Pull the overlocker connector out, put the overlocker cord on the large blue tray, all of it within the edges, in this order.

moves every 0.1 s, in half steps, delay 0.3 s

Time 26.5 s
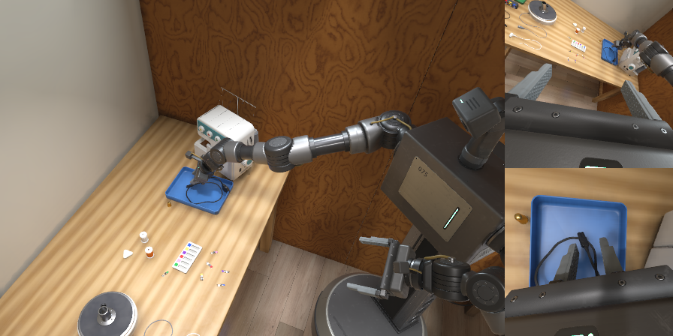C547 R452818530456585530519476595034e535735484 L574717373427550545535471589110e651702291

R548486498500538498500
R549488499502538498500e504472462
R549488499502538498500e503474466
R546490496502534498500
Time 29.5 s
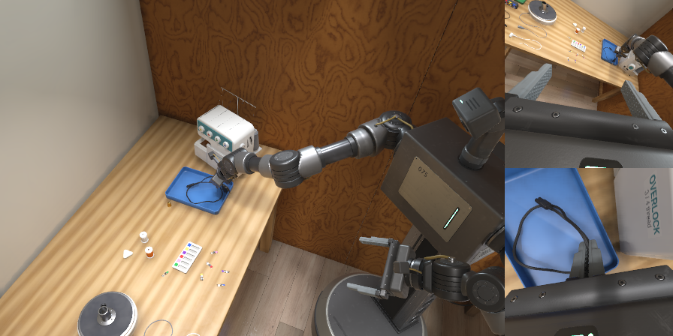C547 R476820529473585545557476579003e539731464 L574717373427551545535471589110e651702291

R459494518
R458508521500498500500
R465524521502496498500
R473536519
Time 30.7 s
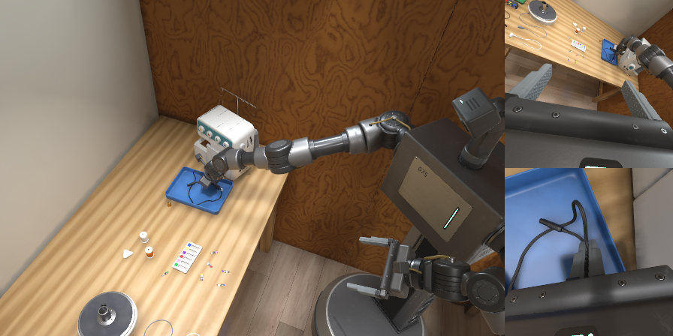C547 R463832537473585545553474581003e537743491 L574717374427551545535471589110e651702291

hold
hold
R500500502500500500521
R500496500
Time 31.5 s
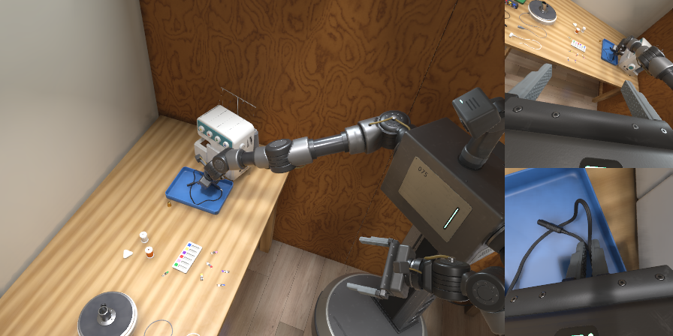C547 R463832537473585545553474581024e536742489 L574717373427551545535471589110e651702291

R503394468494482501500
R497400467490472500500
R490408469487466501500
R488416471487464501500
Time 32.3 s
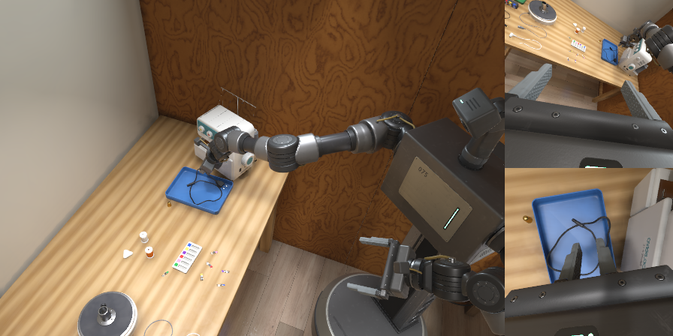C547 R462799527462588528529483594024e535715471 L574717373427551545535471589110e651702291

R497484493
hold
hold
hold
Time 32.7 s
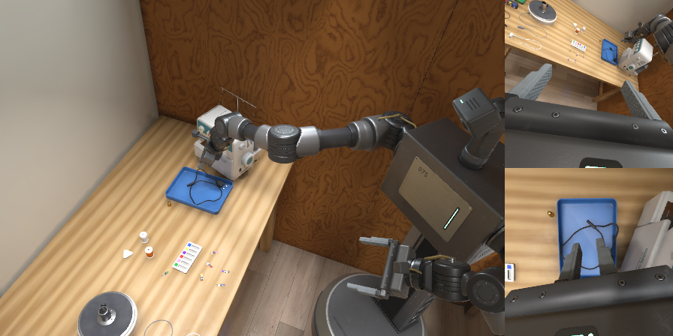C547 R461790523458589517515488598024e534710472 L574717373427551545535471589110e651702291

hold
R502502500 L500502500
R500514500e500508502 L500514500e500514500
R500530500e500524502 L500530500e500530500
R500544500e500542502 L500546500e500546500
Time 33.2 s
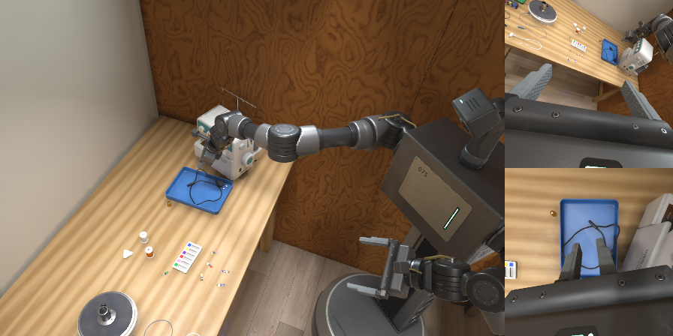C547 R461790523458589517515489598024e534710472 L574717373427551545535471589110e651702291

R500554500e500554500 L500556500e500554500
R500558500e500556500 L500558500e500556500
R500556500e500554502 L500554500e500554500
R500550500e500550500 L500550500e500550500
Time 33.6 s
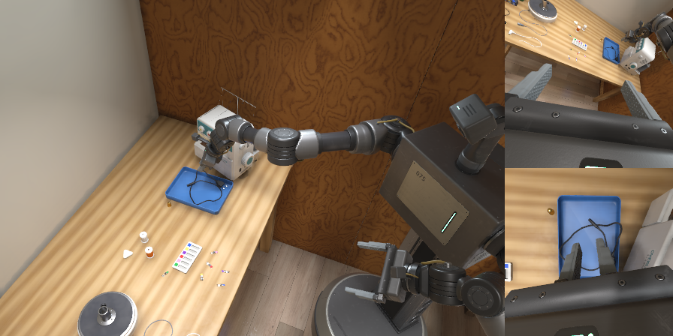C547 R461798523458589517515489598024e534717473 L574725373427551545535471589110e650710291

R500544500e500546500 L502546500e500546500
R500540500e500542500 L502542500e500542500
R500540500e500540500 L500538500e500540500
R502544500e500544500 L500542500e500544500
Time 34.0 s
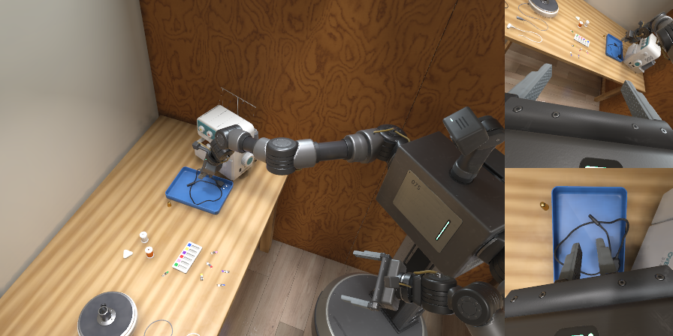C547 R461808523458589517515489598024e534727473 L574735373427551545535471589110e651721291

R500540500e500542500 L500540500e500542500
R500530500e500534498 L500530500e500534502
L500514500
hold
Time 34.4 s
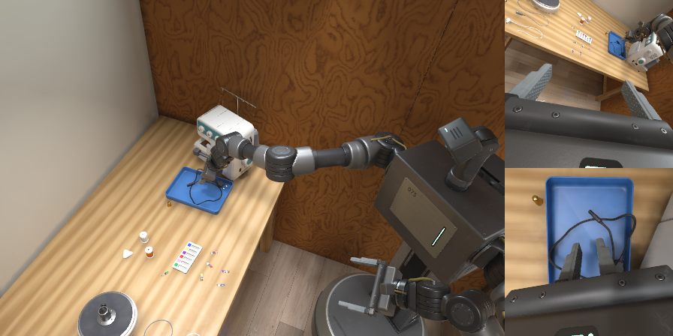C547 R461817523458589517515489598024e534736473 L574744373427551545535471589110e651729291

hold
hold
hold
hold
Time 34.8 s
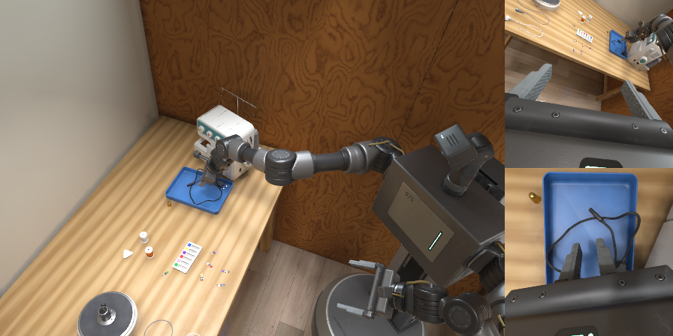C547 R461818523458589517515489598024e534738473 L574745373427550545535471589110e650731291

R496504499500506500500
R491506496500514502500
R483510494497524503500
R479512491497532505500
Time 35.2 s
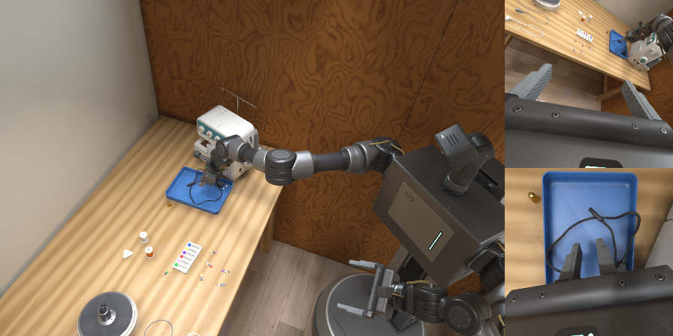C547 R461819523458589517516489598024e534738473 L573745373427551545535471589110e650731291

R477514493497536505500
R477514491496538507500
R477512493496538507500
R477514493497538505500
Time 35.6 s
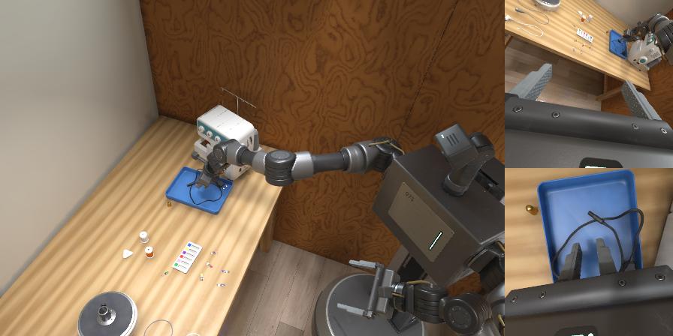C547 R457821522459588524535491593024e534739473 L573745373427551545535471589110e650731291

R477516493497538505500
R477518493497538505500
R477522491497534505500
R479524493497532505500
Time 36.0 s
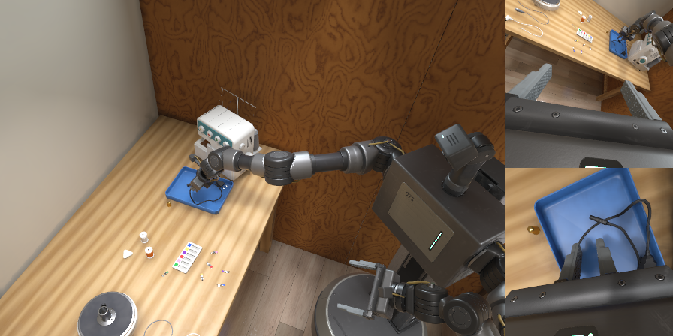C547 R452824520463587532559495581024e533742476 L574745373427550545535471589110e650731291

R485532495497526505500
R488536497499518504500
R494538499500510502500
R498534500
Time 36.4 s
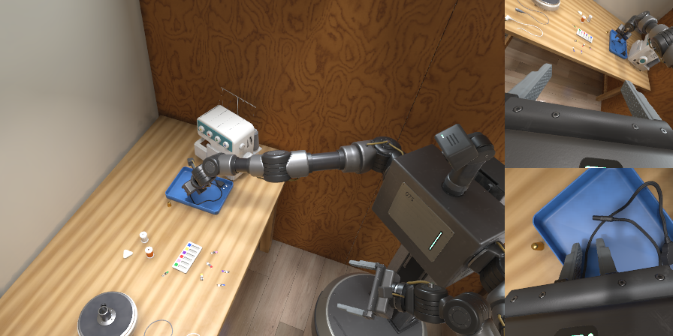C547 R448829519468587538575499566024e533748484 L574745373427551545535471589110e650731291

R500522500
R500510500
hold
R500506500500498500476
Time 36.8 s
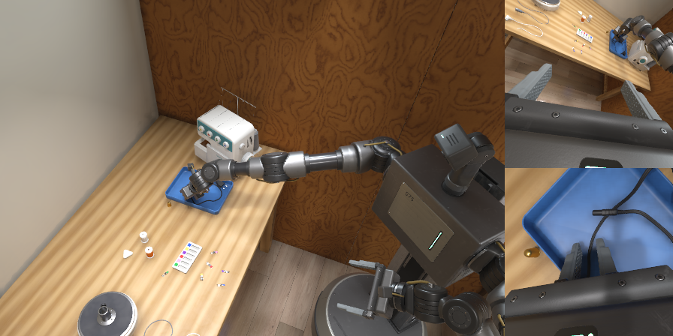C547 R447835519469587539578500562024e533755489 L574745373427551545535471589110e650731291

hold
hold
hold
R498504502500500500500
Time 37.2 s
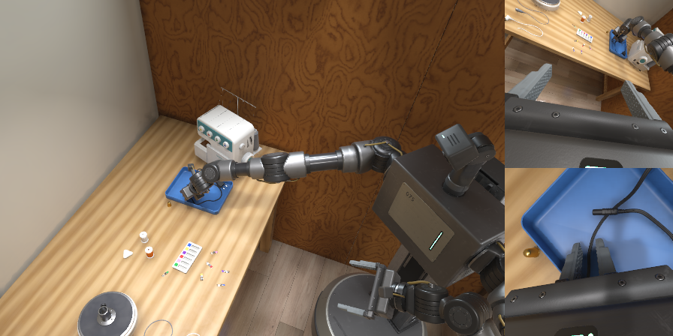C547 R447835519468586539578500563009e533755489 L574745373426550545535471589110e650731291

R489494504498500508500
R478482505497500516500
R465472509496498526500
R457470509497498534500
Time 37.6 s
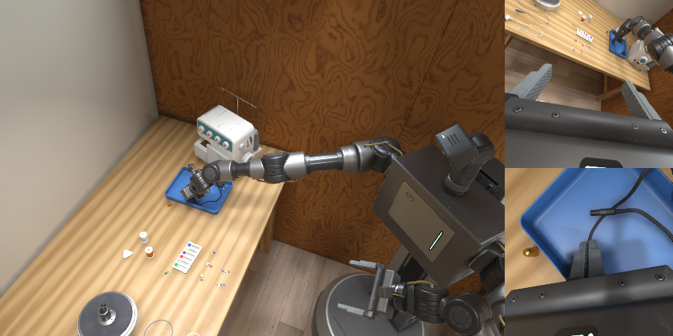C547 R447835519467586539578501563003e533755488 L574745373427550545535471589110e650731291

R448484511496498536500
R448502511497498534500
R457516511496498528500
R468516507498498520500
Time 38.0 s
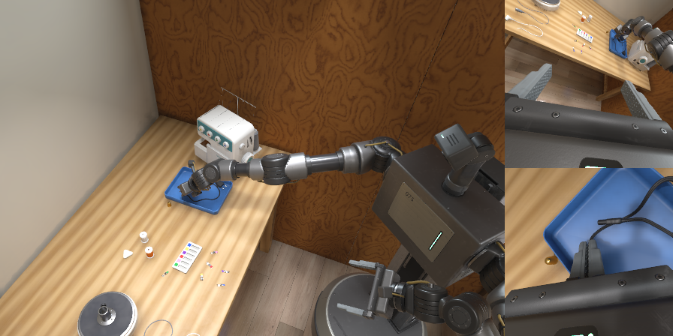C547 R439830520450579536575518563003e533753484 L574745373427550545535471589110e650731291

R483508504
hold
R500500500500500502500
hold
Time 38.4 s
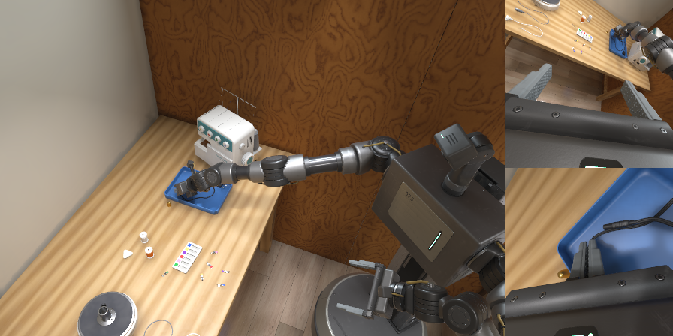C547 R432832522440572534571530564002e534760488 L573745373427551545535471589110e650731291

hold
hold
R502498500500500500518
R504492501500502500500
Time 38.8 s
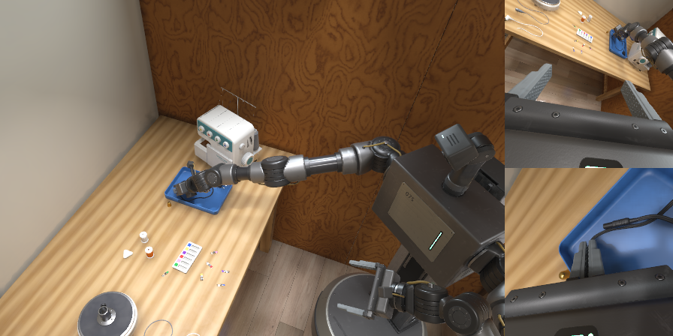C547 R432833522439571534571530564002e534760488 L573745373427551545535471589110e650731291

R509476496
R517454489
R528428484500498498500
R540412484501496494500 L502500498
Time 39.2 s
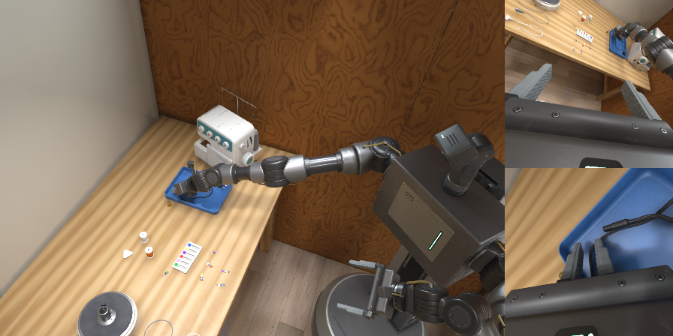C547 R433831522439572535572530563020e533758486 L573745373427551545535471589110e650731291

R550404489503490488500
R557404494502484482500
R562406499501480476500
R563410502502478474500
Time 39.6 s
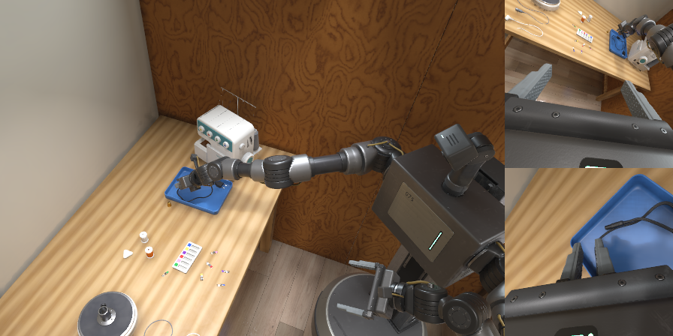C547 R440815519440573533570528566020e534741472 L574745373427550545535471589110e650731291

R561418503502478474500
R555430502501480476500
R543446501502484480500
R528464502501488486500
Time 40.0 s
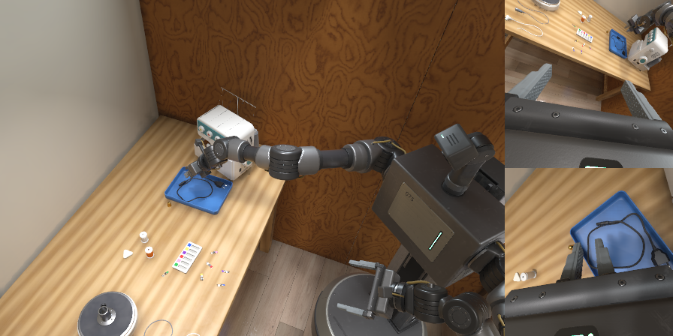C547 R452798519448581526564516575020e538723468 L574745373427551545535471589110e650731291

R514482501
R506494501501498496500
hold
R500500500
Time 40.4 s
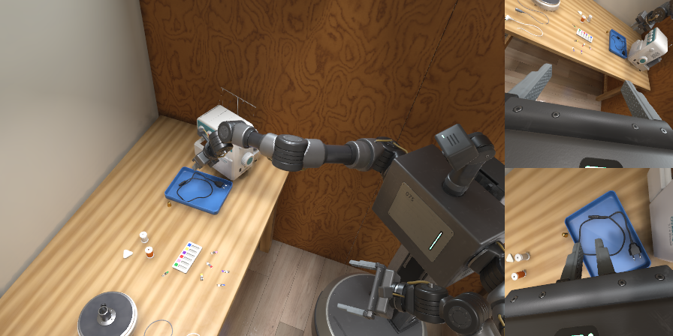C547 R458789519454586523558510581020e539715468 L574745373427551545535471589110e650731291

hold
hold
hold
hold
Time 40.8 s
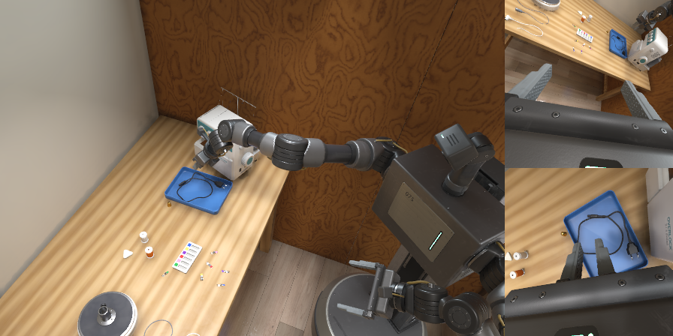C547 R458789519455586523558509581020e539715468 L574745373427551545535471589110e651731291

hold
hold
hold
hold
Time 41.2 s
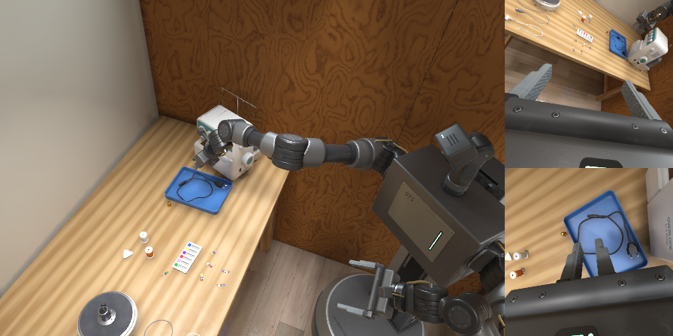C547 R458789519455586523558509581020e539715468 L574745373427551545535471589110e651731291

hold
